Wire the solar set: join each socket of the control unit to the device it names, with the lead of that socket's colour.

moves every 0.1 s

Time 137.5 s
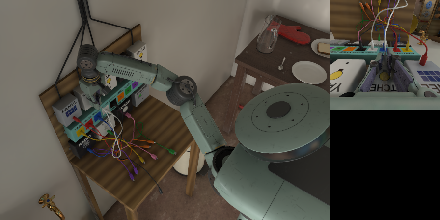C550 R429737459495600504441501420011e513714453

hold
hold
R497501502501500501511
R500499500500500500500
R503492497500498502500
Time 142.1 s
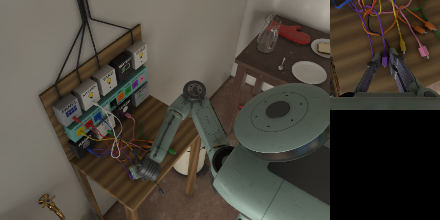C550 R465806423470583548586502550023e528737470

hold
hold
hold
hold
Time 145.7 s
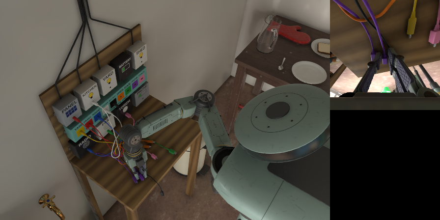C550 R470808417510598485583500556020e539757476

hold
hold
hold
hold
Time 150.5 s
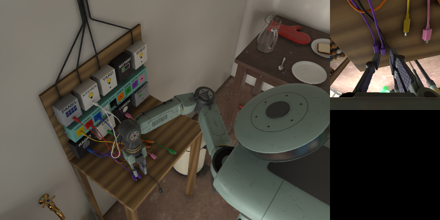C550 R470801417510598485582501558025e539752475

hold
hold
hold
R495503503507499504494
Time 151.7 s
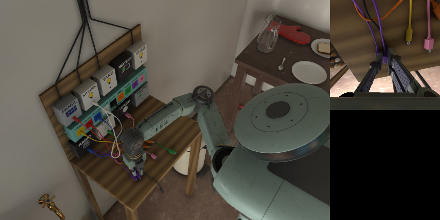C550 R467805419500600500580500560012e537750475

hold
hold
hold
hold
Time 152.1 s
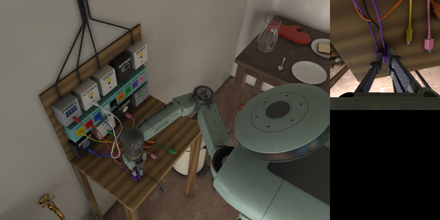C550 R467805419500600500580500560011e537750475

hold
hold
R502501502
R505501504
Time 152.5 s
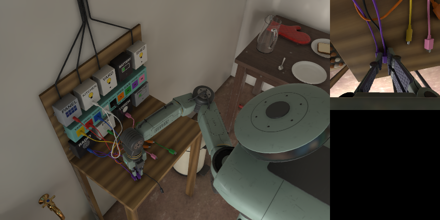C550 R467805419500600500580500560012e538750475

R507501505
R506500505500500500510
R503500503500500500505
hold
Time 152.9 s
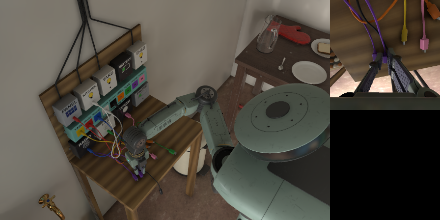C550 R469805421499600500580500560016e541750476

R500500500
R500501500
R500505501498500499500
R500509501497500498483
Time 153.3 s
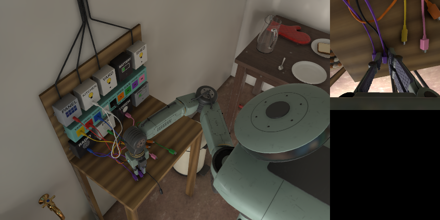C550 R469805421500600499580501560017e541751476

R499507501
R499503500
hold
hold
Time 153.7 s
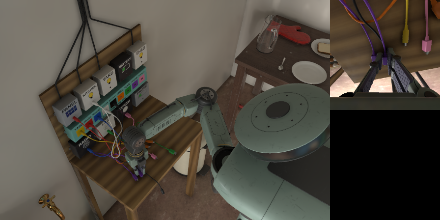C550 R469807421501600497580501560012e541753476

hold
hold
hold
hold
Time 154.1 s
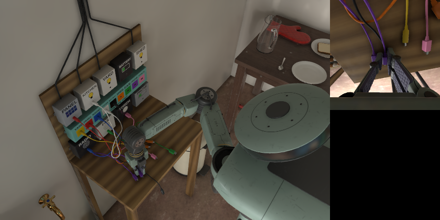C550 R469807421501600497580501560011e541753476

hold
hold
hold
hold
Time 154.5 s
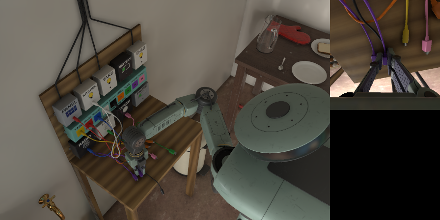C550 R469807421501600497580501560011e541753476

hold
hold
hold
hold
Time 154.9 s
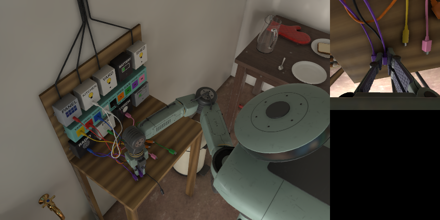C550 R469807421501600497580501560011e541753476

hold
hold
R500499500
R500490500e500490499
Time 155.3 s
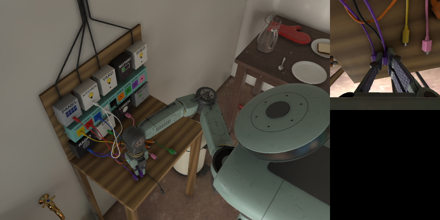C550 R469807421501600497580501560011e541753476

R501478500
R501464499
R501455501500503499500
R504455510500515497500e506473497
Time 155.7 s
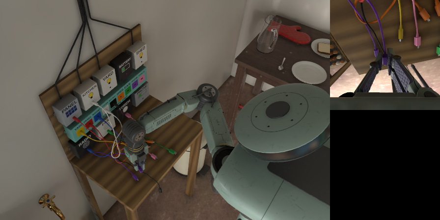C550 R469794421501600497581501559011e541746475

R507462520499529496500e516472497
R511474527498541495500e525477498
R514484529498546495500e529483498
R515490531497548495500e532485497
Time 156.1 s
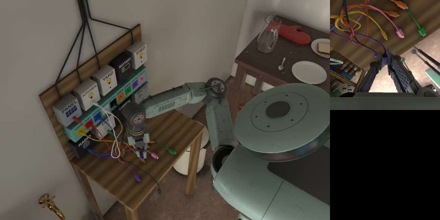C550 R473783429505600494598496520011e550736474

R515492530497547495500e533488497
R515493531496549495500e534490496
R514494529496547497500e535492495
R514494530495548498500e537492493
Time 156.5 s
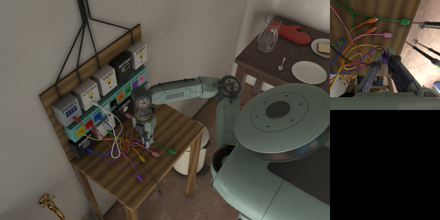C550 R479779443504599485585488448011e564732473

R515494530495548498500e539492491
R514494530494548499500e539492489
R513495529494547500500e538492487
R514495531493548501500e540496486
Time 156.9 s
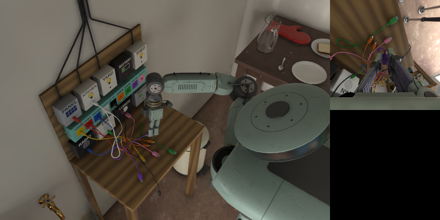C550 R485777455492597477533481408011e579729468

R516496532490546502500e539502486
R519494534480539504500e538518490
R521492534470531507500e533534495
R523491535463524512500e530548497
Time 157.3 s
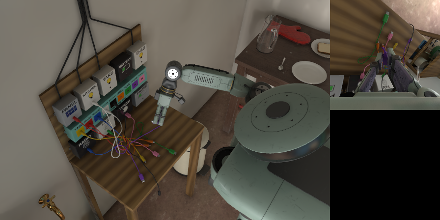C550 R492774469471588462482456412011e595735464

R523493535460520515500e524556498
R520501537460519518500e520563496
R515511539462519520500e513566495
R506526544466518520500e501572496
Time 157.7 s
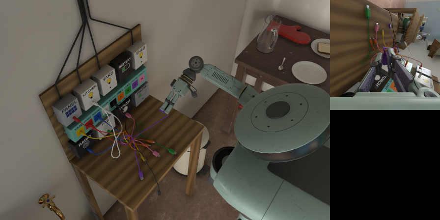C550 R500774484439547436478413456011e603760463

R497537545472516518500e485580497
R488543543479514514500e472583494
R483543541485514511500e463576493
R476536537490511508500e459551499
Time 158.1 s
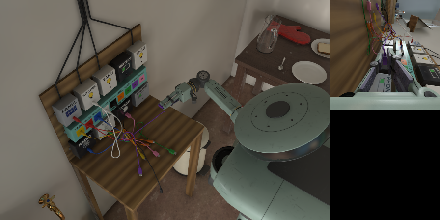C550 R497790502420510441494401491011e593792461

R471527533494507505500
R468519528498503502500
R469515525e455497516
R472509521499498501500
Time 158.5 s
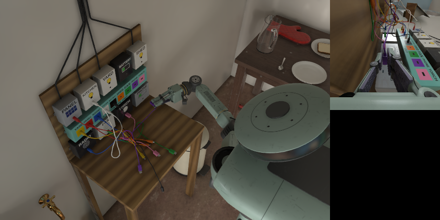C550 R485800514416503445498400498011e576796466

R478506516498496501500
R487502509
hold
hold
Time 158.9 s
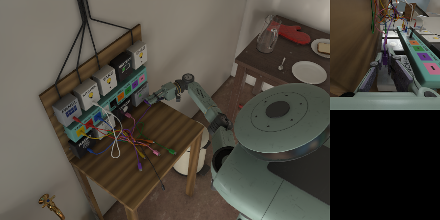C550 R479801518418501442499400500011e563792470

hold
hold
hold
R500500500500500501500
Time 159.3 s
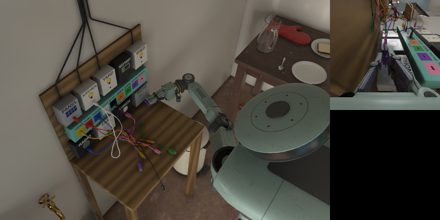C550 R479801518418501443499400500011e563792470

hold
hold
hold
hold
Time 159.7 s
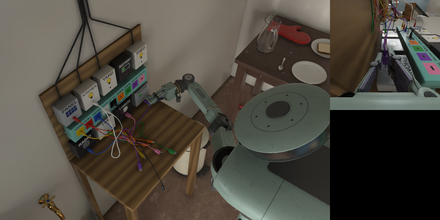C550 R479801518418500443500400500011e563793470

R500500501500500499500
R499499503501499499500
R497498504502499499500
R496499505502501499500
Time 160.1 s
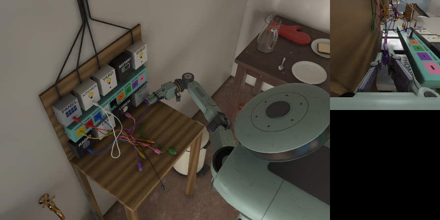C550 R479801519419502442499400498011e561791470

R495500504501502499500
R496500504
R495500504
R494500506499498501500
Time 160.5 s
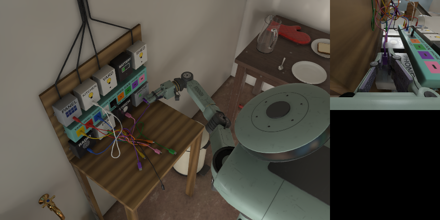C550 R478801520418503442498400498011e559790471

R492500508499497501500
R490500509499498501500
R499501501500500500500
R498501499500504500500
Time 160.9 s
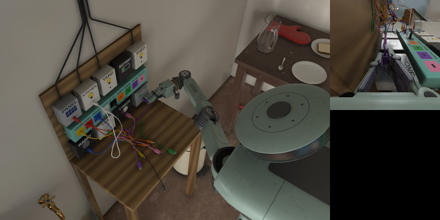C550 R478801520422501437499400499011e548784473

hold
hold
hold
hold
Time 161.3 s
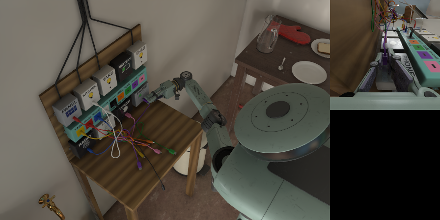C550 R478801520420501440499400499011e554788472

hold
hold
R501500497500502499500
R505500495
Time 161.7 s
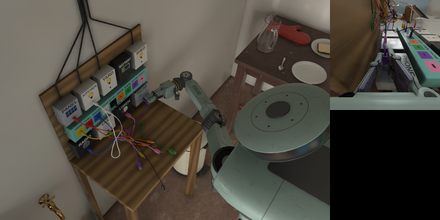C550 R478801520420502440499400499011e556789472

R505500495500501500500
hold
hold
R501499500
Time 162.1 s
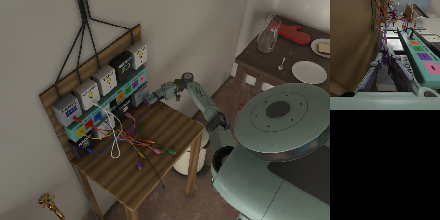C550 R479801518419501441499400499011e560791470

R501499500
hold
hold
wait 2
R499500501500499500500
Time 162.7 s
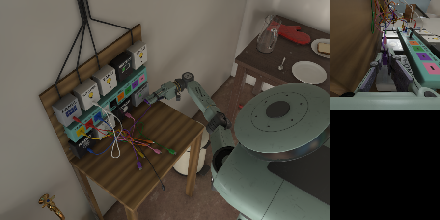C550 R479801518419501441499400499011e561791470

R497500502501497499500
R496500503
R495500503501500499500
R496500504501502500500
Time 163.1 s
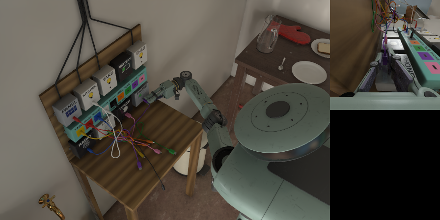C550 R478801519420503440498400498011e556788472

R496499504
R495500505500500500500
R494501506499499500500
R493501507499499500500
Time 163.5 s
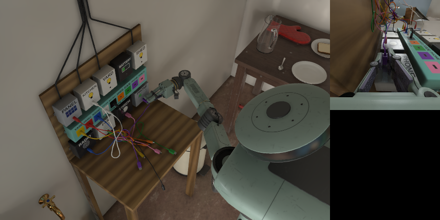C550 R477801520422502437499400498011e550785473

R494500506
R494500505500501500500
hold
hold
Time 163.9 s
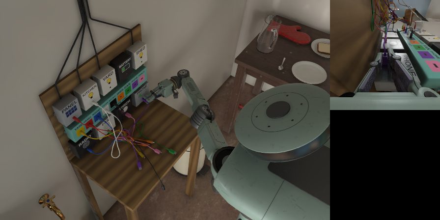C550 R476801520423502436499400499011e541779473

hold
R498501502500502500511
R502501501501503500500
R509501506502508499500
